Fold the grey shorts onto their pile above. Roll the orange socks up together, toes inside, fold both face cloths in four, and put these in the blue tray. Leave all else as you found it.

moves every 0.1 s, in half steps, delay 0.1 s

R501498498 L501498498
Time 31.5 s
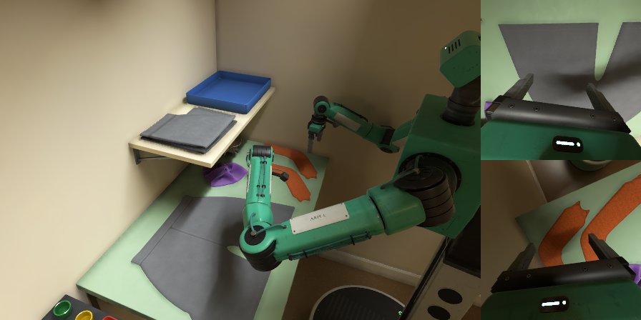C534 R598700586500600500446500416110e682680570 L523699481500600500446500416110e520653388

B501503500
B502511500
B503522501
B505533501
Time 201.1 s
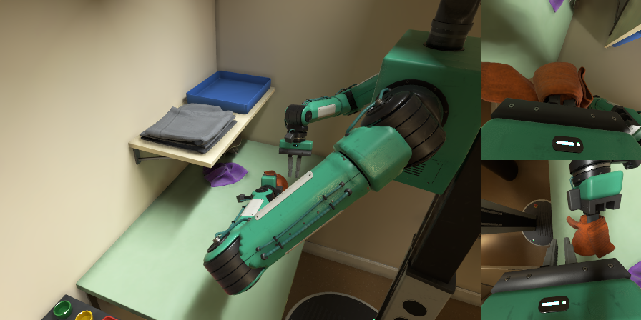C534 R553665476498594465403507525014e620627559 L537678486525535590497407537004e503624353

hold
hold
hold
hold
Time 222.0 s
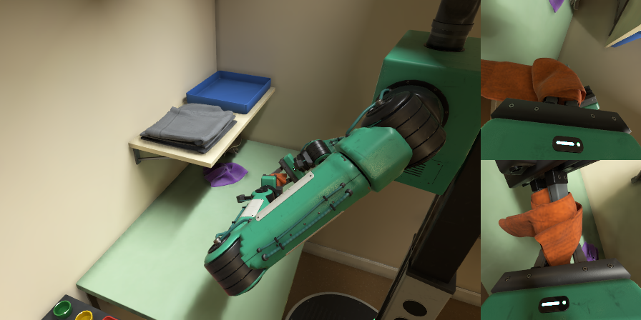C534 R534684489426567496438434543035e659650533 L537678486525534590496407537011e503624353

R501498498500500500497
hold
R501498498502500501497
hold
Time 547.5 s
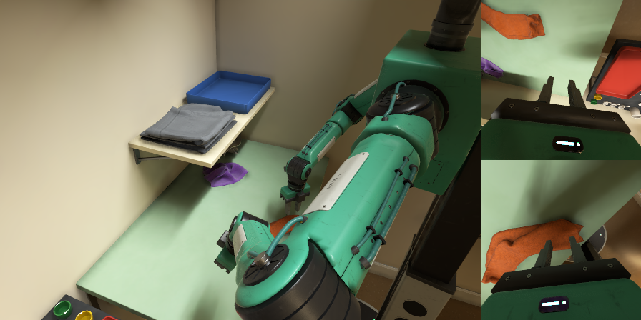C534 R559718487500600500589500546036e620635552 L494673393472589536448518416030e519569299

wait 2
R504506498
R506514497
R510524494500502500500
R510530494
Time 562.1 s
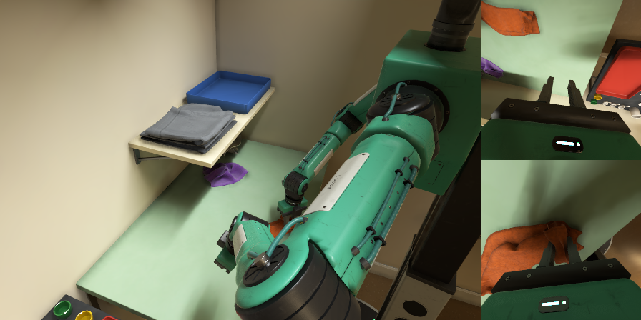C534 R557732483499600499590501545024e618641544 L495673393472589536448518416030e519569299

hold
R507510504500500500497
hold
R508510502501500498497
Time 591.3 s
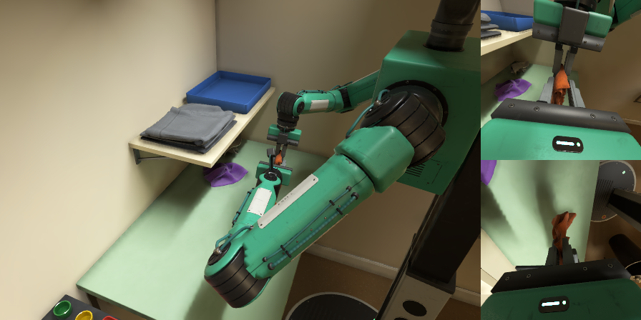C534 R540658488488598484596508472008e613625559 L540653486527519594596507472029e504622346

hold
L503498499500500500496
hold
L502498501500500500496
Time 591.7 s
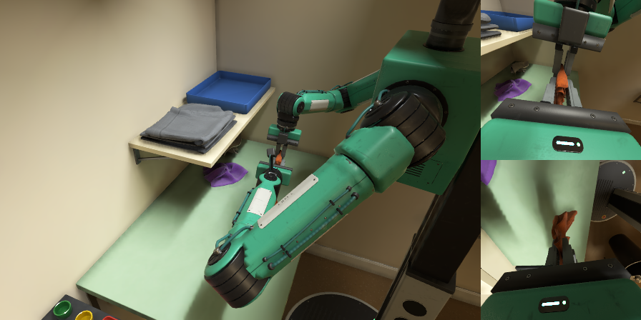C534 R540658488488598484596507472008e613625559 L540653485527519594596506472021e504622345

hold
L503500499500500500496
hold
L503498499500500500497
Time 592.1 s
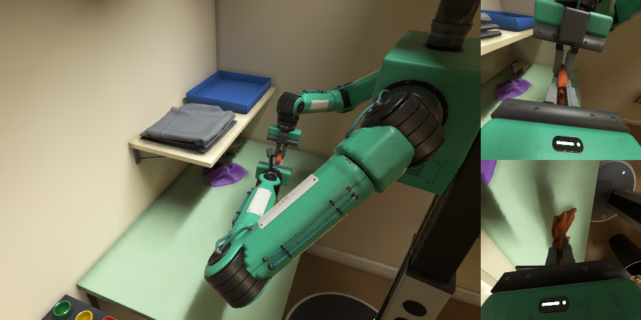C534 R540658488488598484596507472008e613625559 L539653486527519595596506472013e504622345

hold
L504498500500500500497
hold
hold
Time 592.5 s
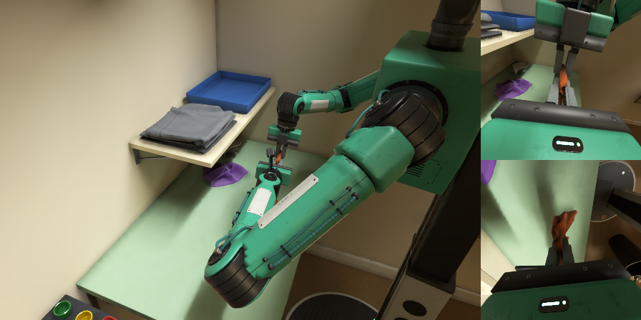C534 R540658488488598484596507472008e613625559 L539653486526519595596506472009e504622345

hold
L505498499500500500497
hold
R500498500500502500500
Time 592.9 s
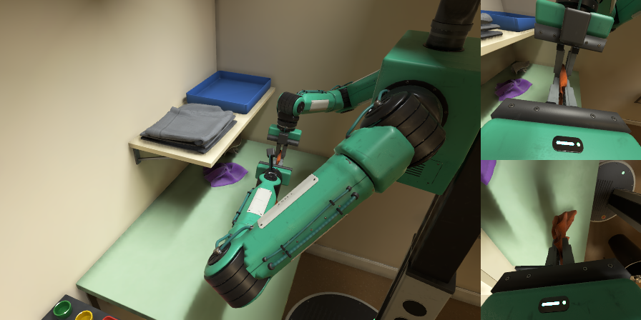C534 R540658488488598483596507472008e613625559 L539653486526519595596506473008e504621345

hold
hold
hold
hold
hold
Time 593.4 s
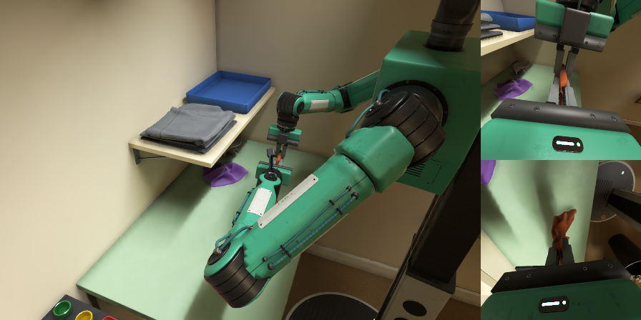C534 R540658488488598484596507472008e613625559 L539653486526519595596506473008e504621345

hold
hold
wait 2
R501498498500500500540
R501498498500500500540
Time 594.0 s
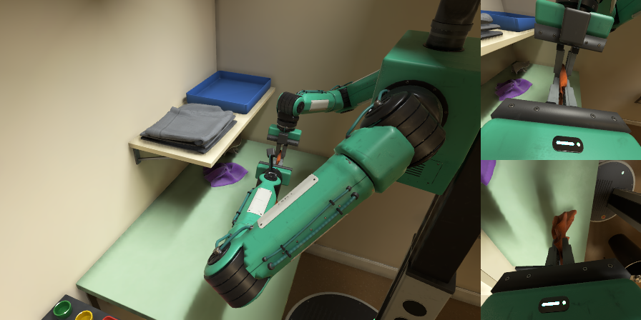C534 R540658488488598484596507472008e613625559 L539653486526519595596506473008e504621345

R500500500500500500540
R502500501499500502538
hold
hold
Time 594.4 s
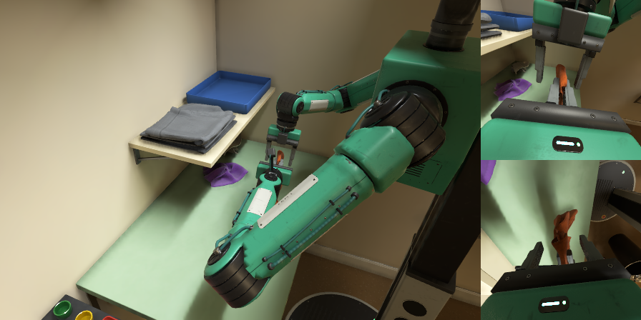C534 R540658488488598483596507472076e613625559 L539653485526519595596506472008e504621345

hold
hold
hold
hold
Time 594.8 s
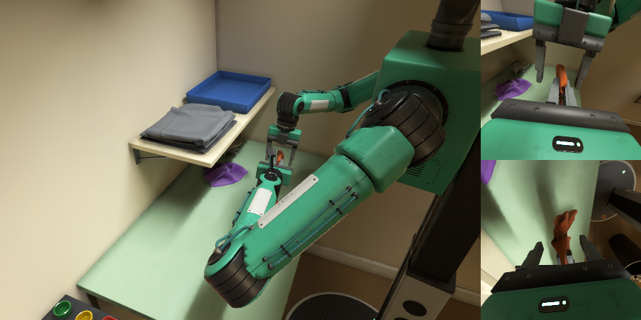C534 R540658488488598483596507472076e614625559 L540653485526519595596506472008e504621345

hold
R503496499
R505488503
R507480508
R509468512
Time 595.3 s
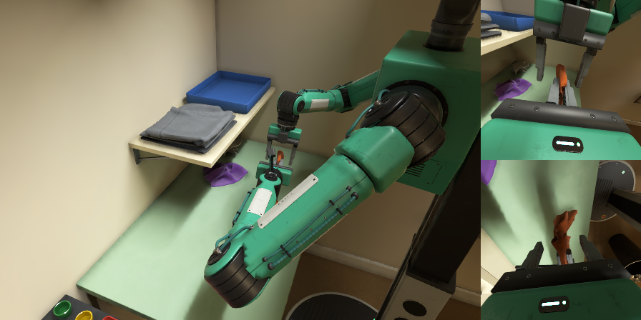C534 R540656489488598483596507472076e614625559 L540653485526519595596506472008e504621345

R511456513
R510450515
R509452512
R508452509
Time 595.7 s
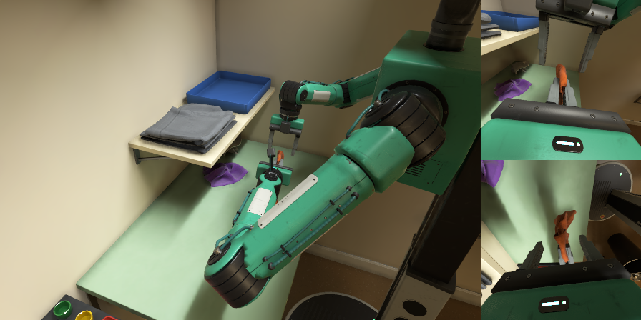C534 R542648492487598483596508472076e614621562 L540653485526519595596506472008e504621345

R508452509
R508462507
R505474503
hold
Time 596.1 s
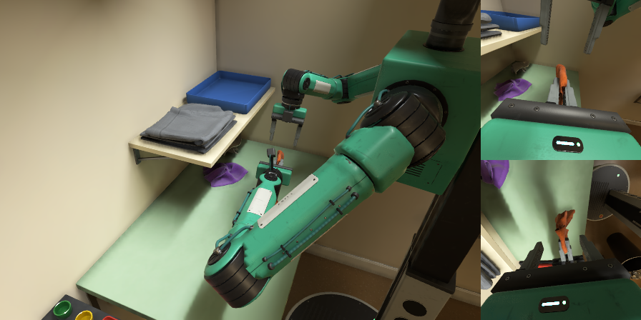C534 R543639494488598483596507472076e612617564 L540653485526519595596506472008e504621345

R503496499
hold
R503498499
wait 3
R502498497
hold
hold
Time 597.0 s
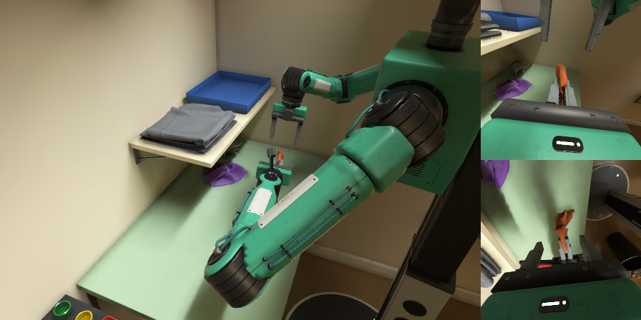C534 R543638493488598483596507472076e612616564 L540653486526519595596506472008e504621345

hold
L503498499506506522500
L503498499512510544500
L502500501516510553500
L502498501516510553500
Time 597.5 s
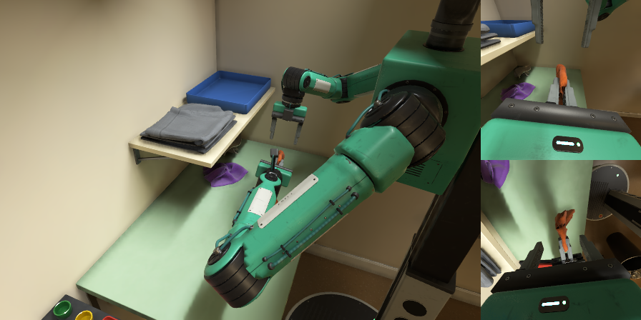C534 R543638493488598483596507472076e611616564 L540653485527519594593522469008e504621346

R503498499 L503498499514510552500
L503498499514510552500
L503498499516510553500
L503498499515510555500
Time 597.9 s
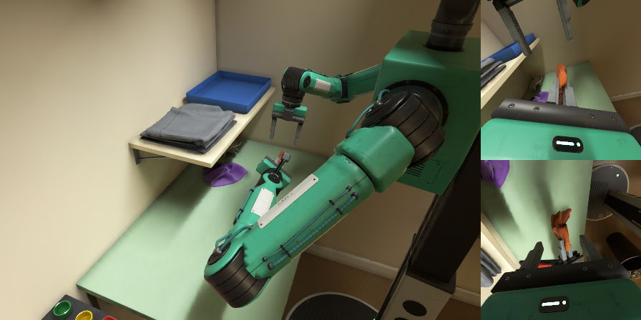C534 R543638493488598483596507472076e612616564 L539653486526519595575558468008e504622346

L503498499514510552500
L502496501514510552500
L505500499514512552500
L504496500515512555500
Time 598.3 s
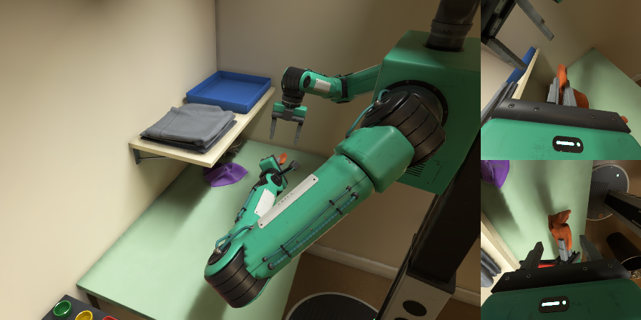C534 R543638493488598483596507472076e611616564 L539653486526519595544585471008e504621346

L504498500514510552500e504506500
L504496500514510552500
L504496500514510552500
L504498500514510552500
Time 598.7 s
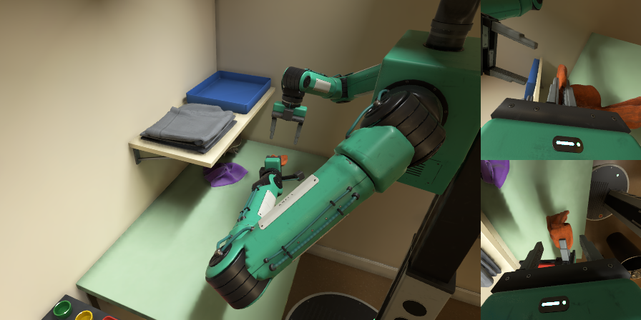C534 R543638493488598483596507472076e612616564 L539653486527519595506598479008e505622345

L503498499516510553500
L503496499516510553500
L503496499514510552500
L504498500514510552500
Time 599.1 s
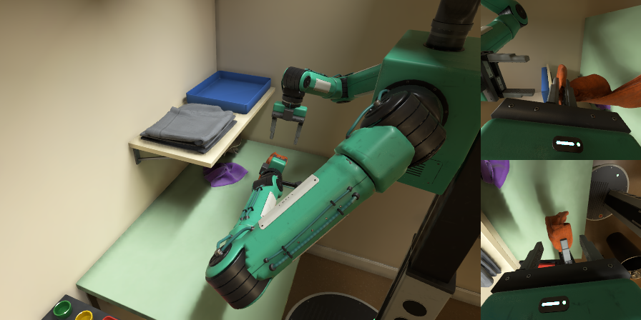C534 R543638493488598483596507472076e612616564 L539653486526519595467594491008e505622345

L504498500514510552500
L503498499514512552500
L503498499514512552500
L503498499516510553500
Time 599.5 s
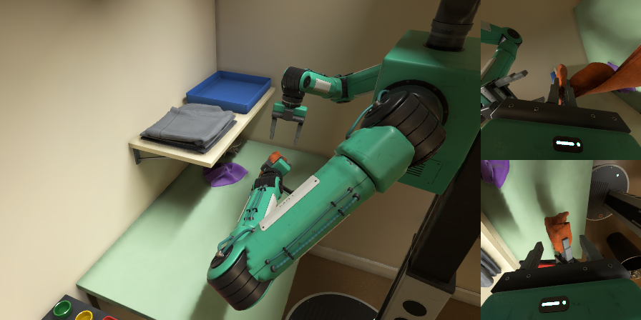C534 R543638493488598483596507472076e612616564 L540653486527519595434575504008e505622345

L503498499516510553500
L503498499514510552500
R503498499 L503498499514510552500
L503498499514510552500
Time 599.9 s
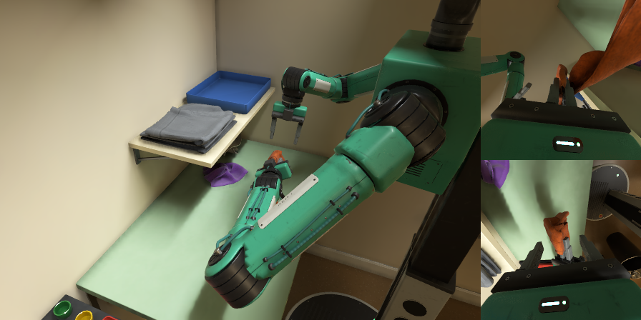C534 R543638493488598483596507472076e612616564 L539653486527519595411543516008e505622345

L503498499516510553500
L503498499513510549500
L503498499508506530500
L503498499503502511500
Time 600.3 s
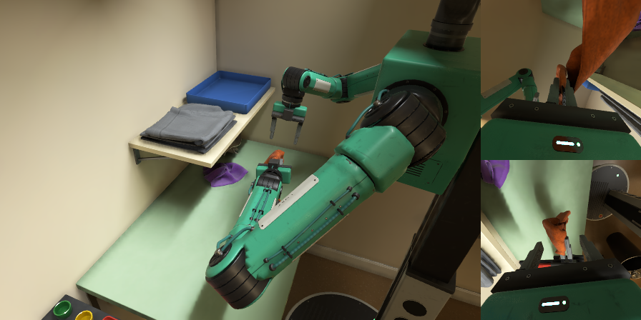C534 R543638494488598483596507472076e612616564 L539653486527519595404505526008e505622345

L503500499501500503500
hold
L503498499
hold
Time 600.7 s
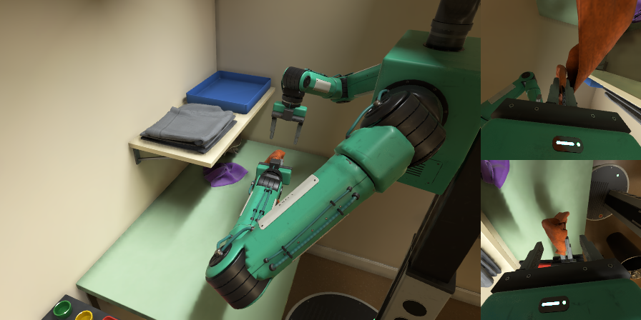C534 R543638494488598483596507472076e612616564 L539653486526519595404500527008e505622345

hold
hold
hold
hold
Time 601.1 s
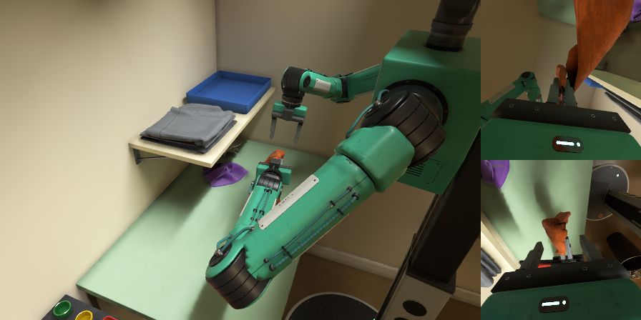C534 R543638494488598483596507472076e612616564 L539653486526519595404500527008e505622345

hold
hold
hold
hold
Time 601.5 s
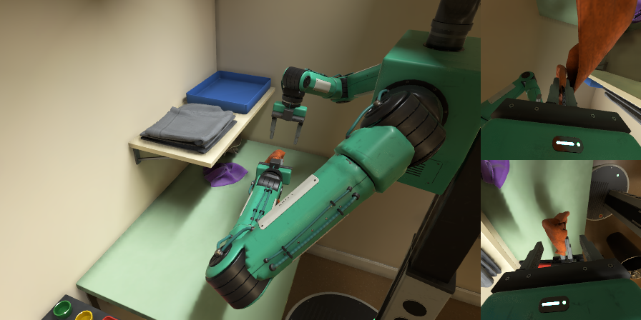C534 R543638494488598483596507472076e612616564 L539653486526519595404500527008e505622345

hold
hold
hold
hold
